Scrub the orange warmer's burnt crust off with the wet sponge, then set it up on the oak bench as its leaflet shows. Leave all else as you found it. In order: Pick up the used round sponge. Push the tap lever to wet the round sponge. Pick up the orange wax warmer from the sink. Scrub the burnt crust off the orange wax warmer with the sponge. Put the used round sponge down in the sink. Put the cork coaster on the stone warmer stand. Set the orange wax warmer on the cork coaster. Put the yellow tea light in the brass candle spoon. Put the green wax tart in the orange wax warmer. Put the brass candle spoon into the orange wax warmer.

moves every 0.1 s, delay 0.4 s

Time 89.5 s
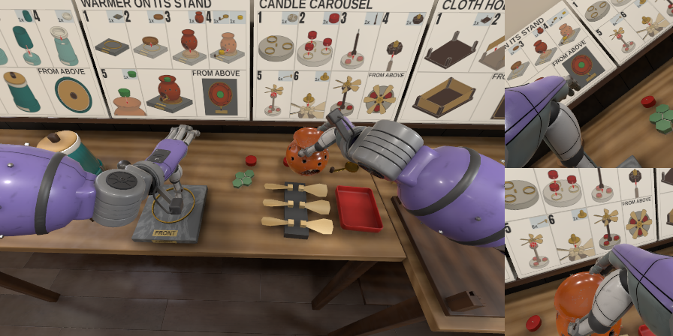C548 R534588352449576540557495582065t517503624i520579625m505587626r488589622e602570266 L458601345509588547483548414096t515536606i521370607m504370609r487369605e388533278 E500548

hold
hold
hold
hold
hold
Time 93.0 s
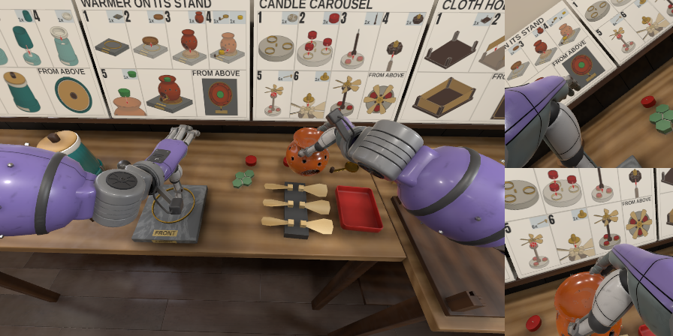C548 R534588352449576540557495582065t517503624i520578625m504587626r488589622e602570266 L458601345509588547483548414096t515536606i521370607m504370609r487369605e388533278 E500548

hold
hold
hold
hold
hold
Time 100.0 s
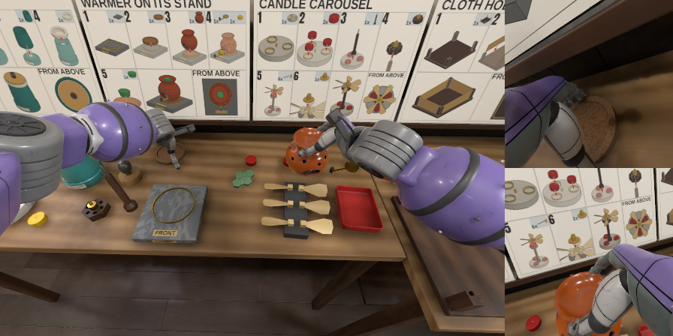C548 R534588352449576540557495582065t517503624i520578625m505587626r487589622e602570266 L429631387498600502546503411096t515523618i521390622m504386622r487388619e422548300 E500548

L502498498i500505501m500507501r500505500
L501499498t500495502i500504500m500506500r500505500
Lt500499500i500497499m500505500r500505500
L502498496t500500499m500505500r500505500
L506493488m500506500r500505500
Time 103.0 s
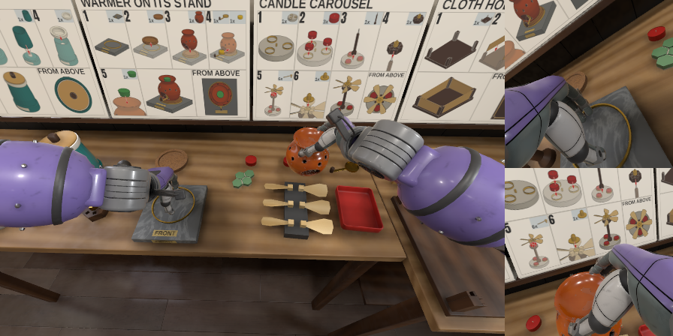C548 R534588352449576540557495582065t517503624i520578625m505588626r488589622e602570266 L445621334499600502513502401047t515488624i521423625m504428625r488430622e389536279 E500548

Lt500495500i500505500m500506500r500505500
Lt500495500i500505500m500506500r500505500
Lt500495500i500505500m500506500r500505500
Lt500495500i500505500m500506500r500505500
Lt500495500i501505500m500506500r500505500
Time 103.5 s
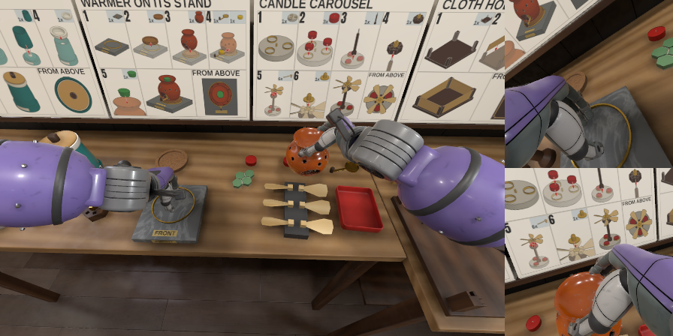C548 R534588352449576540557495582065t517503624i520578625m505588626r488589622e602570266 L445621334499600502513502401032t515481624i521430625m504436626r488438622e389536279 E500548

Lt500495500i501505500m500506500r500505500
Lt500495500i500505500m500506500r500505500
Lt499494500i500505500r500504500
Lt499494500i500505500
Lt500494500i500506500
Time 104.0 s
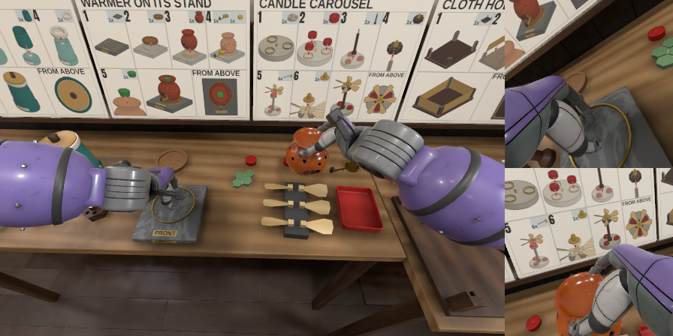C548 R534588352449576540557495582065t517503624i520578625m505588626r488589622e602570266 L445621334499600502513502401018t516474624i521437625m504445626r488444622e389536279 E500548

Rt500531497 Lt500494500i500506500
Lt500494500i500506500
Lt500494500
Lt500494500
Lt500498499i500502499m500501499
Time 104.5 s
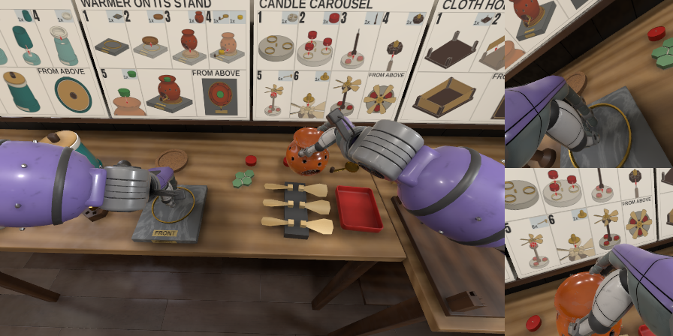C548 R534588352449576540557495582065t517503624i520578625m505588626r488589622e602570266 L445621334499600502513502401002t515465625i521446626m504450626r488449622e389536279 E500548

Lt500495498i499504498
Lt501493497i499505498m500502499
Lt501495499i499503499m500501500
Lt501496499i500503499
hold
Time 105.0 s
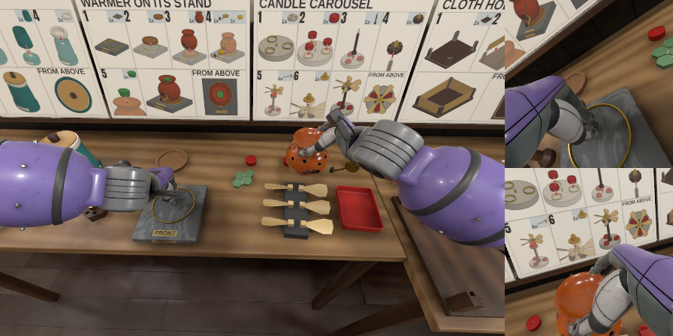C548 R534588352449576540557495582065t517503624i520578625m505587626r488589622e602570266 L445621334499600502513502401000t515460624i521449626m504450625r488449622e389536279 E500548

hold
hold
hold
hold
hold
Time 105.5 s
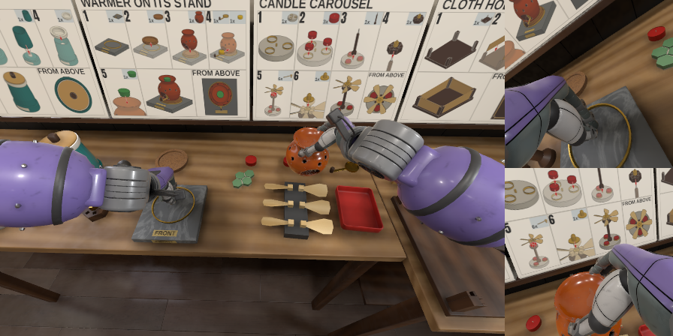C548 R534588352449576540557495582065t517503624i520578625m505587626r488589622e602570266 L445621334499600502513502401000t515459624i521449626m504451625r488449622e389536279 E500548

Lt501497499i500502499m500499499r500499500
Lt498516503i501482503m499478504r498480503
Lt499548500i502451499m498446499r498445498
Lt499568488i502426484m500427486r500431487
Lt499556484i499440481m501439479r500442480
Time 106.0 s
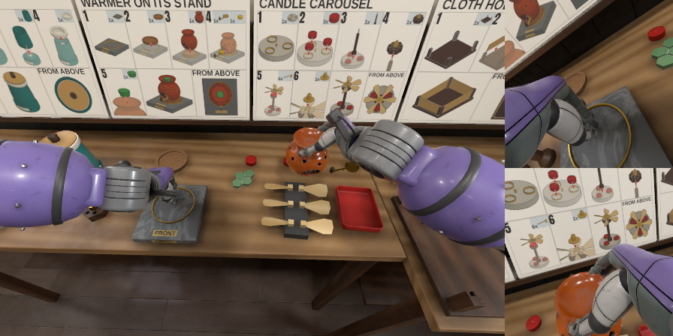C548 R534588352449576540557495582065t517503624i520578625m505587626r488589622e602570266 L445621334499600502513502401000t515459624i521449626m504450625r488449622e389536279 E500548

Lt501536481i497469484m502468482r502469483
Lt502516489i498492493m501489492
Li499496496r501496497
Lt501503498
hold
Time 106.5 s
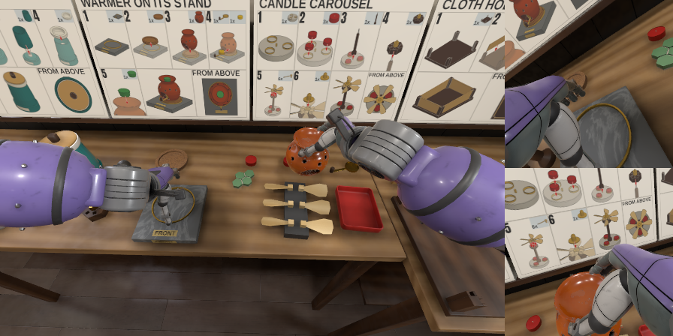C548 R534588352449576540557495582065t517503624i520578625m505587626r488589622e602570266 L445621334499600502513502401096t513529613i522374611m504372610r486373608e389536279 E500548

Lt500501499i500499499
L498501507500498500500t500495505i500506505m500506505r500505504
L494501522500495500500t500488509i500511509m500511509r500511509
L490501536500492500500t500488509i500512510m500513510r500512510
L488500546500489500500t500490506i500506504m500506504r500510508e517498518
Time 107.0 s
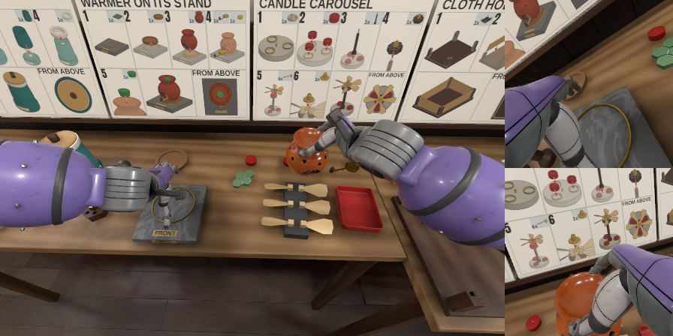C548 R534588352449576540557495582065t517503624i520578625m505587626r488589622e602570266 L445621334499600502513502401096t515536607i521370607m504370608r487370605e389536279 E500548

L487500550500488500500i500506504m500506504e522498521
L487500552501487500500t500502500i500502501m500501500e524500522
L486502550501487500500t500508495i500501501m500501501e525505521
L486502548501488500500t500502499i500501501m500501501e527508520
L487505543501491500500t500498501e527509517
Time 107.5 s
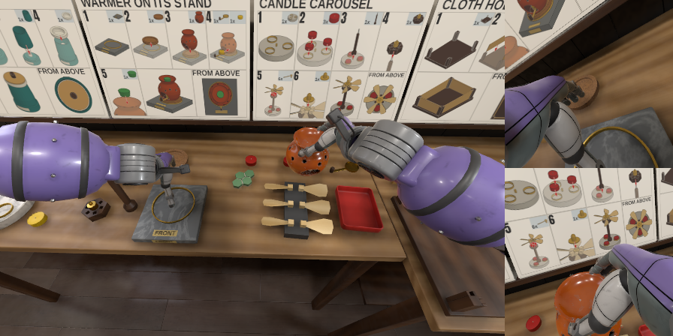C548 R534588352449576540557495582065t517503624i520578625m505587626r488589622e602570266 L440622353499600501528502404096t515523617i521382617m504382618r487383616e396536286 E500548

L489513532501495500500t500496502
L491519520t500497501
L495519510t500497501i500502500m500501500
L498515504t502498501i500501500
L499508501t503499501
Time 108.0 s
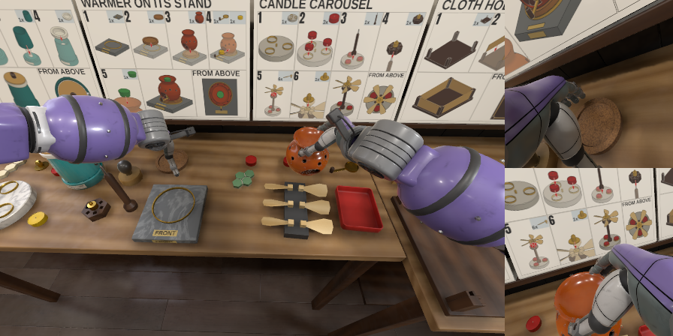C548 R534588352449576540557495582065t517503624i520578625m505587626r488589622e602570266 L433624376499600501545501411096t515524617i521385619m504384620r487384616e410540296 E500548

Lt501500500i500499500
Lt498500500
Lt498496503i500504503m500504503r500506503
Li500505503
Lt500496502i500506503m500505503r500505503
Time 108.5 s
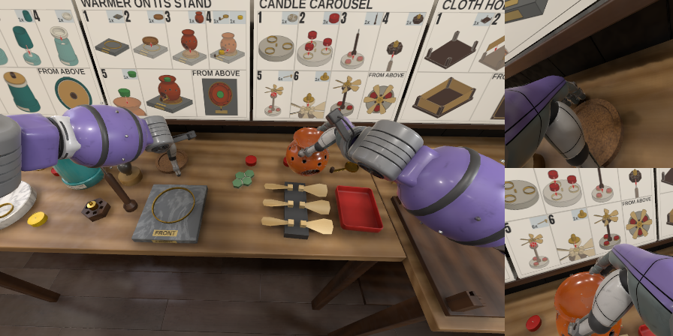C548 R534588352449576540557495582065t517503624i520578625m505587626r488589622e602570266 L432630379499600502545502411096t517521618i521386619m504385620r487384616e413544297 E500548

Lt500492503i500507503m500505503r500504503
Lm500505503r500504502
Lt500496502m500505502r500505502
Lt500498501i500502501m500506500r500506501
Lt500497501m500506500r500505500
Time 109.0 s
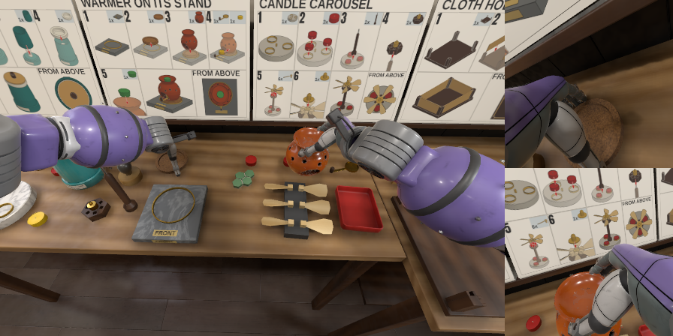C548 R534588352449576540557495582065t517503624i520578625m505587626r488589622e602570266 L431630378499600502545502411096t515517621i521392623m504390624r487390620e413544297 E500548

Li500502501m500505500r500505500
Lt500501500m500499500r500504500
Li500498499m500501500r500502500
Lt500496501i500500499m500502500
Lt500490503i500502501m500504501
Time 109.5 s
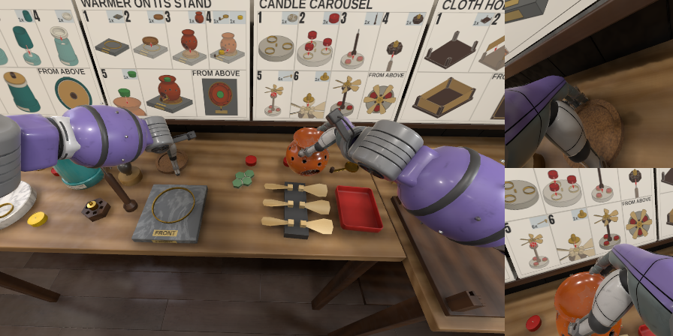C548 R534588352449576540557495582065t517503624i520578625m505587626r488589622e602570266 L432630378499600502545502411096t515512623i521395624m504396625r488398622e413544297 E500548

Lt500488503i500505502m500505501
hold
Lm500506500r500501500
L500499500
L500496500
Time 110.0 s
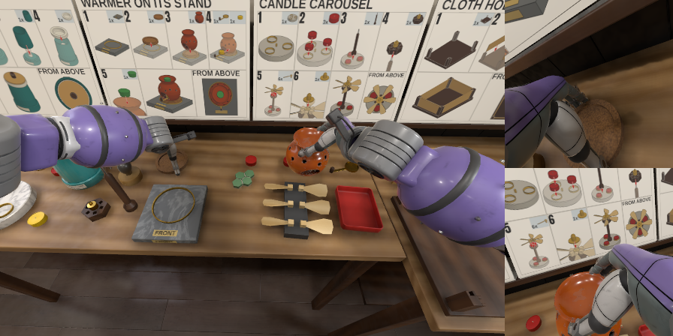C548 R534588352449576540557495582065t517503624i520578625m505587626r488589622e602570266 L432630378499600502545502411096t515511623i521395624m504396625r487400622e413544297 E500548

L501492499
L502489496t499490502r500503500
L502488494
L502487494
L503489495r501500500
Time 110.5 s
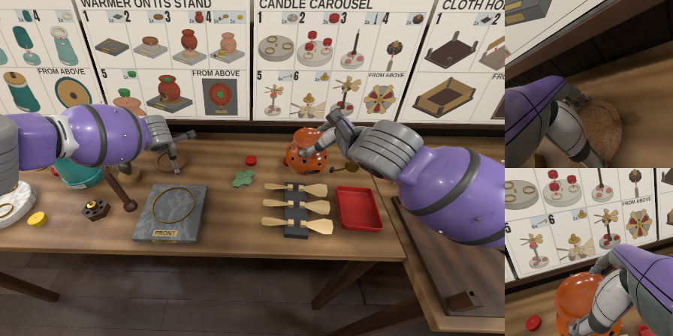C548 R534588352449576540557495582065t517503624i520578625m505587626r488589622e602570266 L432629378499600502545502411096t516511623i521396625m504397625r487400621e413544297 E500548

hold
hold
hold
Lt499491502m501506501r500502501
hold
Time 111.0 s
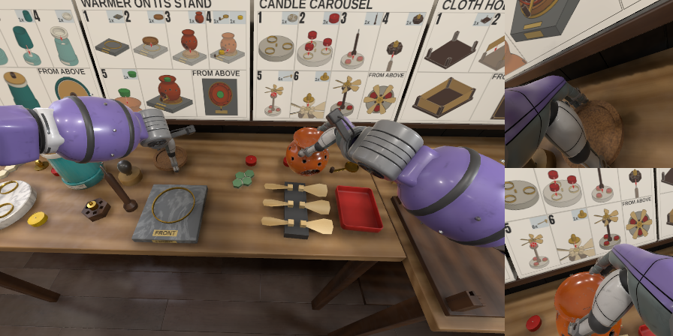C548 R534588352449576540557495582065t517503624i520578625m505587626r488589622e602570266 L433623376499600502545503411096t515511623i521396625m504397625r488401621e409540296 E500548

hold
hold
hold
L505494489e495492498
L511488477500501500500
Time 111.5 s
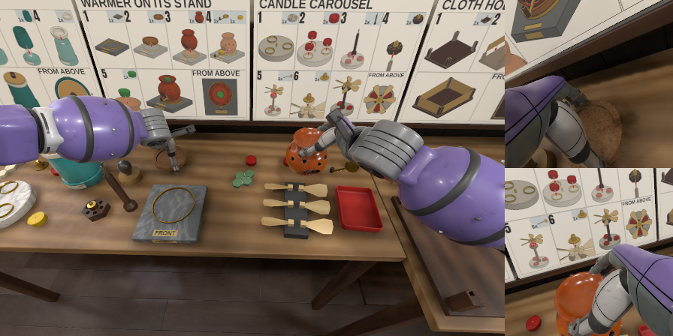C548 R534588352449576540557495582065t517503624i520578625m505587626r488589622e602570266 L433623376499600502545502411096t515511623i521396625m504397625r488401622e409540296 E500548

L514488465500505500500
Rr499496500 L515492456499511500500
L515496452499515500500e474491481
L515498450500517500500e476493480
L514501450500517500500e478497479
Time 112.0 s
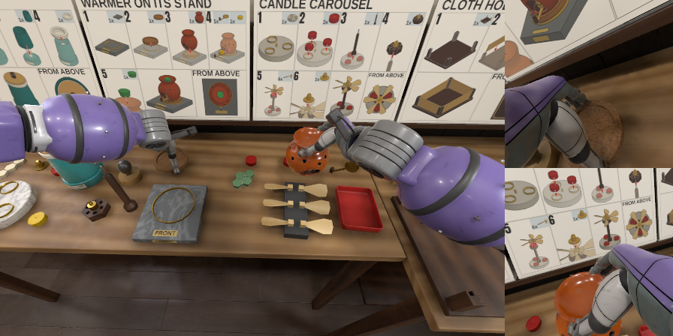C548 R534588352449576540557495582065t517503624i520578625m505587626r488589622e602570266 L437620367499600503543503410096t515511623i521396625m504397625r488401622e404536293 E500548

L512502451499515500500e480500479
L507506459499509500500e485504484
L503508469e490505489
L500506484
hold
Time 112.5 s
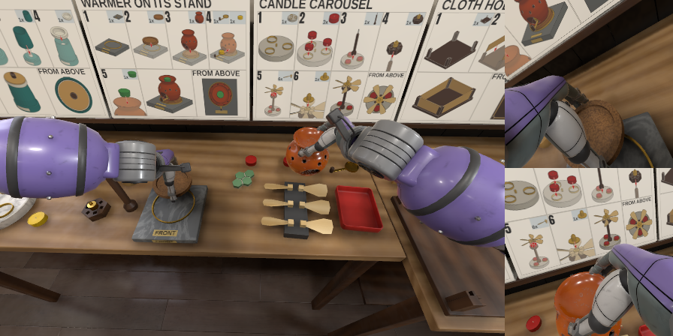C548 R534588352449576540557495582065t517503624i520578625m505587626r487589622e602570266 L444619342499600503516503401096t515511623i521396625m504397625r488401622e392534282 E500548

hold
L500500500
hold
hold
hold
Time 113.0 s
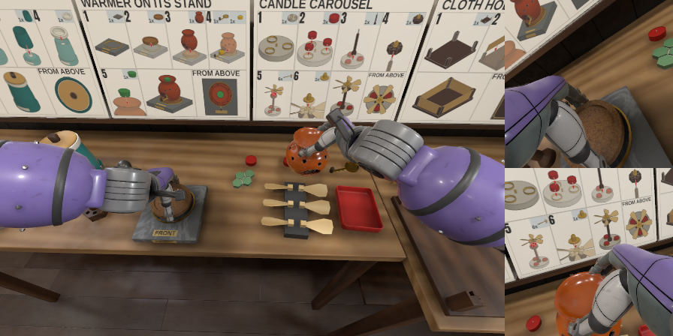C548 R534588352449576540557495582065t517503624i520578625m505587626r487589622e602570266 L445621334499600503513503401096t515511623i521396625m504397625r488401622e389535279 E500548

L500500499
hold
hold
hold
hold
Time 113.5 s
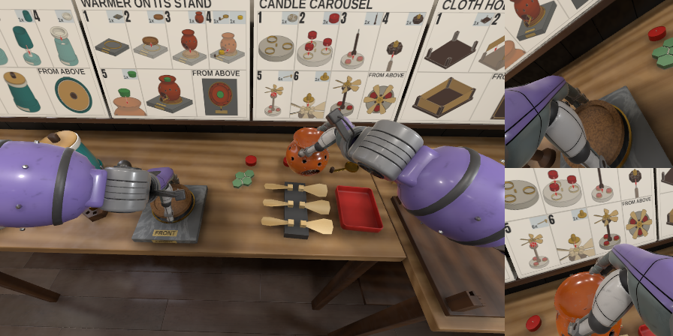C548 R534588352449576540557495582065t517503624i520578625m505587626r487589622e602570266 L445621334499600503513503401096t515511623i521396625m504397625r488401622e389535279 E500548

hold
hold
hold
hold
hold
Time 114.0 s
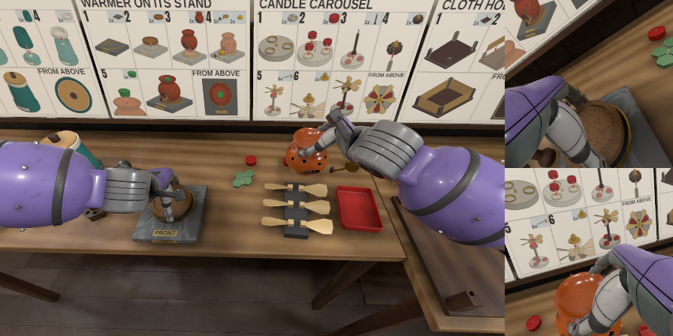C548 R534588352449576540557495582065t517503624i520578625m505587626r487589622e602570266 L445621333499600503513503401096t515511623i521396625m504397625r488401622e389535279 E500548

hold
hold
hold
hold
Li499503501m500506501
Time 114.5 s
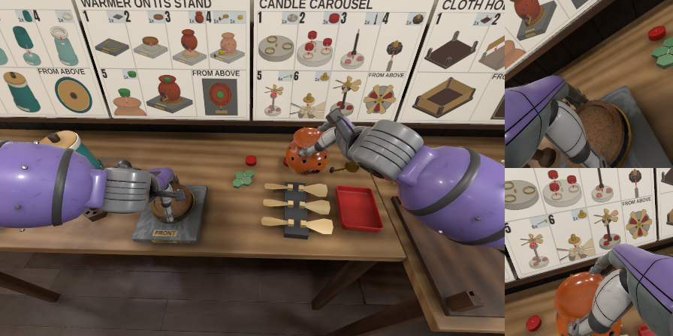C548 R534588352449576540557495582065t517503624i520578625m505587626r487589622e602570266 L445621333499600503513503401096t515511623i521396625m504397625r488401622e389535279 E500548

hold
hold
hold
hold
hold
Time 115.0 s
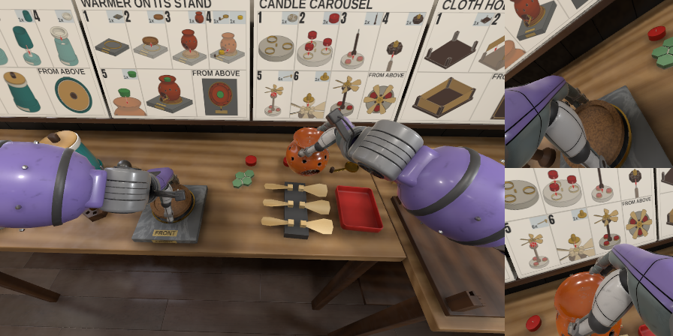C548 R534588352449576540557495582065t517503624i520578625m505587626r487589622e602570266 L445621333499600503513503401096t515511623i521396625m504397626r488401622e389535279 E500548

hold
hold
hold
hold
hold
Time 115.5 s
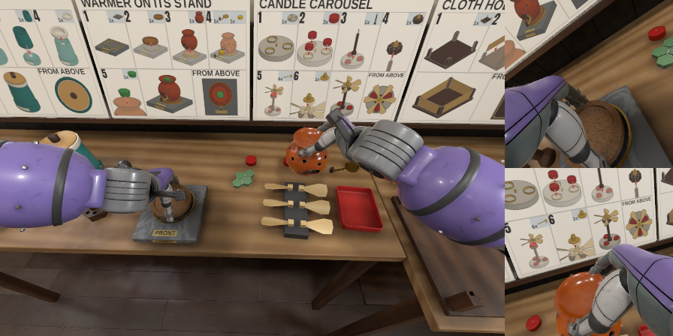C548 R534588352449576540557495582065t517503624i520578625m505587626r487589622e602570266 L445621333499600503513503401096t515511623i521396625m504397626r488401622e389535279 E500548

hold
hold
hold
hold
hold
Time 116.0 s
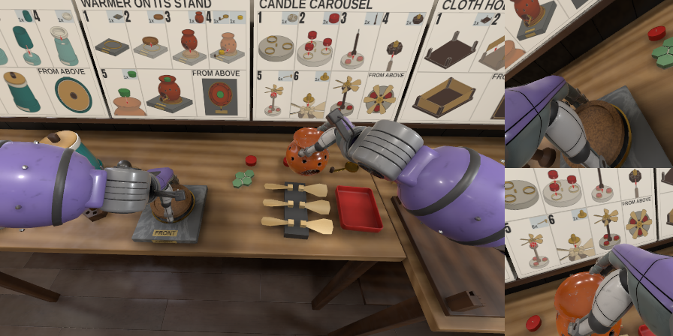C548 R534588352449576540557495582065t517503624i520578625m505587626r487589622e602570266 L445621333499600503513503401096t515511623i521396625m504397626r488401622e389535279 E500548

hold
hold
hold
hold
hold
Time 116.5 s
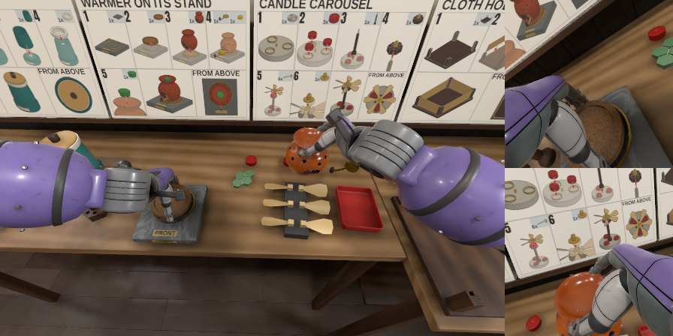C548 R534588352449576540557495582065t517503624i520578625m505587626r487589622e602570266 L445621333499600503513503401096t515511623i521396625m504397626r488401622e389535279 E500548

hold
hold
hold
hold
hold
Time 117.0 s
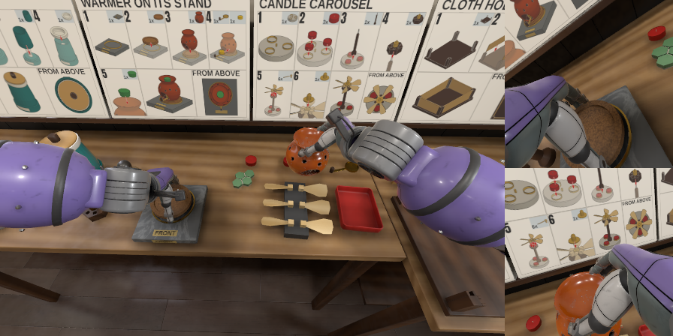C548 R534588352449576540557495582065t517503624i520578625m505587626r487589622e602570266 L445621333499600503513503401096t515511623i521396625m504397626r488401622e389535279 E500548

hold
hold
hold
hold
hold
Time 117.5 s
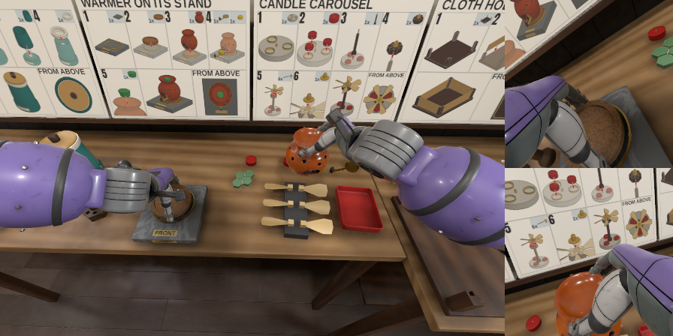C548 R534588352449576540557495582065t517503624i520578625m505587626r487589622e602570266 L445621333499600503513503401096t515511623i521396625m504397626r488401622e389535279 E500548

hold
hold
hold
hold
hold
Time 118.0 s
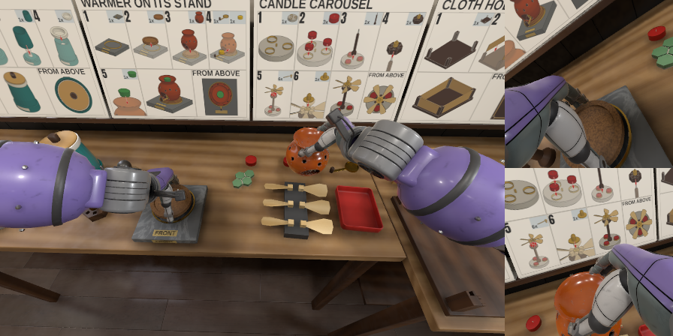C548 R534588352449576540557495582065t517503624i520578625m505587626r487589622e602570266 L445621333499600503513503401096t515511623i521396625m504397626r488401622e389535279 E500548

hold
hold
hold
L500501500t500496501i500501500m500503500r500501500
L500503500t499500500i500499500m500501500r500500501
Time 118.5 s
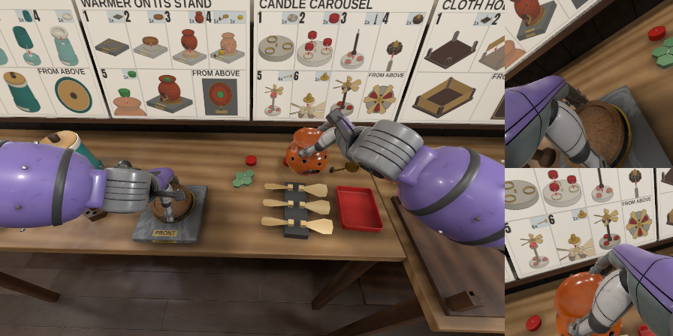C548 R534588352449576540557495582065t517503624i520578625m505587626r487589622e602570266 L445621333499600503513503401096t515511623i521396625m504397626r488401622e389535279 E500548

L500506499t500501500m500499500r500499500
R497500499 L500507499t500499500m500499500
R481502495 L500505500t500499500i500498499m500499500
R462504491501501500500 L500500500t500501500i500497499m500498500r500498500
R450506490 L500488500t500507497i500488494m500492497r500490498
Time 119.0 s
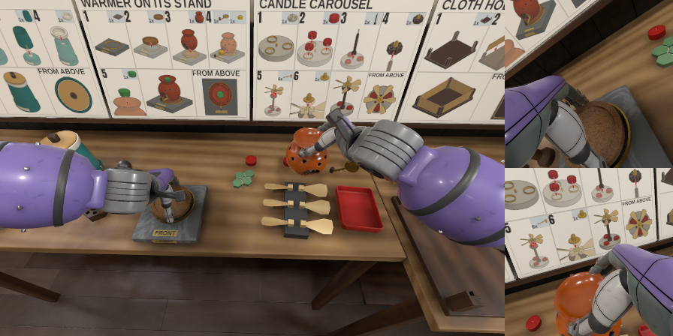C548 R534588352449576540557495582065t517503624i520578625m505587626r487589622e602570266 L445623333499600503513503401096t515513622i521396625m504397626r487401622e390536279 E500548

R446506489501502500500e459522520 L499473500500501499500t500505498i500493497m500498500r500495500
R445506488e456519519 L495460500502504498500t500499500i500499499r500496500
R444506487501501501500e453518517 L491452499503507496500t500496502i500503501
R446507487500501501500e452516513 L488450498504508495500
R445507487500501500500e450514511 L486447499505510494500
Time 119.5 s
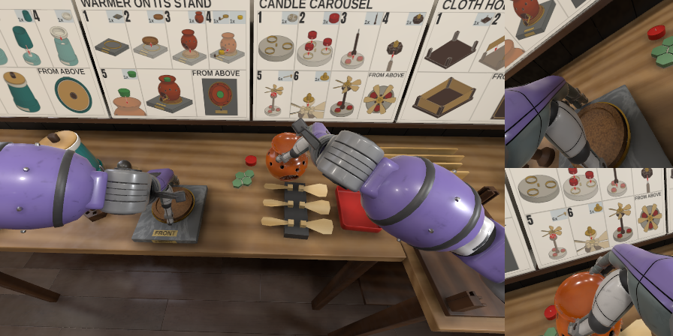C548 R515591348450576542558494581065t517503624i520578625m505587626r487589622e588579273 L445619333500600503513503401096t515517621i521391623m504391624r487393621e388534278 E500548

R446506488501502500500e450510509 L483448499505510494500t500498501i501497499
R445506488e449507507 L479449500506510493500
R446506488501501501500e450505504 L472455501506510493500
R445506488501501501500e448503501 L464459502506511494500
R446507488501502500500e450499500 L458467502505510494500
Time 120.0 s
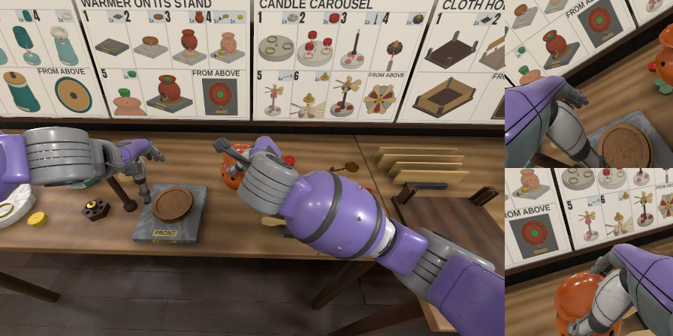C548 R486594342451575544561493579065t517503624i520578625m505587626r487589622e562587280 L438592333509599510498510401096t515513623i520397625m504394626r487393622e377525258 E500548

R445506487e452489507 L454472503505509494500
R449506488e459479514 L459479503504507496500
R456505490501501501500e464476515 L468484502503506497500
R475502495e478484509 L483491501
Re492493503 L494497500
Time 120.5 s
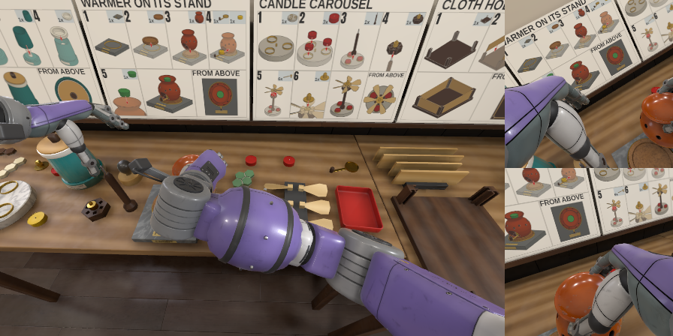C548 R457598336452574547563492577065t517503624i520578625m505587626r487589622e536587282 L420572334523596517483521404096t515512623i521396625m504394626r487393622e372530236 E500548

hold
hold
hold
hold
hold
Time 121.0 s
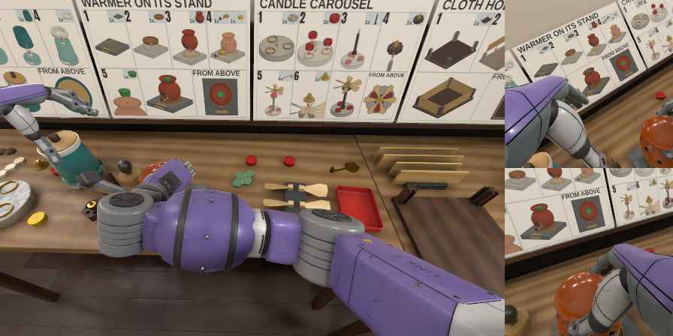C548 R445600333452573548564492576065t517503624i520578625m505587626r487589622e526580285 L411567335527594519478525406096t515512623i521396625m504394626r487393622e371532232 E500548

hold
hold
hold
R500500499
hold
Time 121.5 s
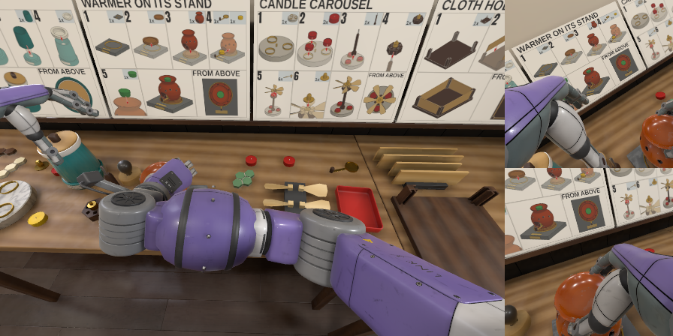C548 R445600333452573548564492577065t517503624i520578625m505587626r487589622e526580285 L411567335527595518478524405096t515512623i521396625m504394626r487393622e371531232 E500548

Rt498531497
R500499500
hold
hold
hold
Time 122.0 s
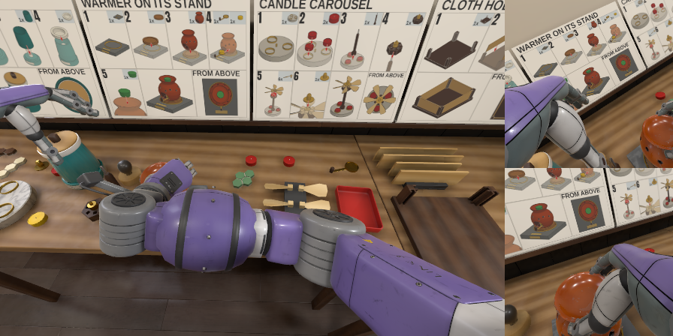C548 R445600333452573548564492577065t517503624i520578625m505587626r487589622e526580285 L411567335527595518478524405096t515512623i521396625m504394626r487393622e371531232 E500548

hold
hold
R500505500498502500500e496499501
R500510500496504500500e494498501
R500511501497504500500e496497502
